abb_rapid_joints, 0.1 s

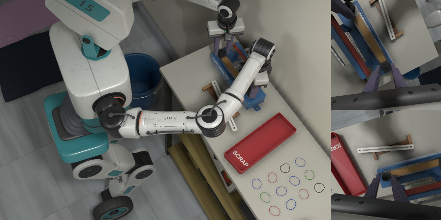R joints 103 31 -92 66 -81 99 -128, 572 -225 89, 0 0 -100, 28 96 0, 35. L joints 103 -3 -90 50 100 -97 129, 545 -20 87, 0 0 -100, -97 24 0, 35. Torso joints 261. Base. Camera -55 -969 1620, 17 45 -88, 93 -37 -1
T_ROB_R: MoveAbsJ [103.4,30.7,-92.2,66.0,-81.4,98.7,-128.3], vmax, fine, tool0;
T_ROB_R: g_MoveTo 34.9;
T_ROB_L: MoveAbsJ [102.6,-2.7,-90.1,49.8,100.3,-97.5,129.4], vmax, fine, tool0;
T_ROB_L: g_MoveTo 34.5;
Set_torso [260.9];
Set_base [0.0,0.0,0.0];

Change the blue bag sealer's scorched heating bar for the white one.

T_ROB_R: MoveAbsJ [103.6,30.8,-93.0,66.1,-81.0,98.3,-98.8], vmax, fine, tool0;
T_ROB_L: MoveAbsJ [101.8,-2.9,-88.5,49.4,98.6,-98.3,99.8], vmax, fine, tool0;
Set_base [0.0,-0.1,0.0];
